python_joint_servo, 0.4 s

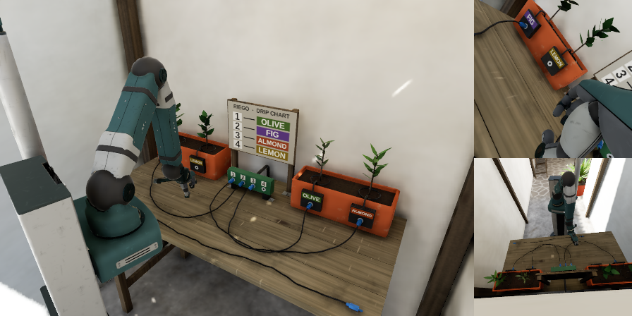R joints -32 40 135 -40 -8, 444 251 98, 17 1 -99, 78 61 14, 15, tips 17 26 106, 17 68 108, 6 44 75. Torso joints 739. Base. Camera -147 -739 847, 58 67 -46, 75 -66 -1
arm.servo_j([-0.556, 0.701, 2.349, -0.704, -0.134])
arm.gripper.move(0.015)
arm.move_thumb(0.017, 0.026, 0.106)
arm.move_index(0.017, 0.068, 0.108)
arm.move_middle(0.006, 0.044, 0.075)
torso.move(0.739)
base.move(0.000, 0.000, 0.000)

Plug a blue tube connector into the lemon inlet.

arm.servo_j([-0.594, 0.715, 2.417, -0.803, 0.220])
arm.gripper.move(0.016)
arm.move_thumb(0.017, 0.025, 0.106)
